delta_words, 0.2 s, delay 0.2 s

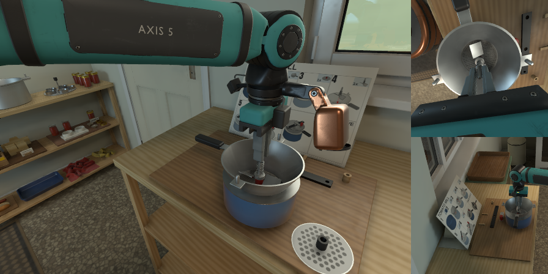R 103 263 378, 0 100 1, 65 -1 76, 13. Camera 424, -3 49 87, 100 7 0

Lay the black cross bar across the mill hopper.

R up 4 open 19
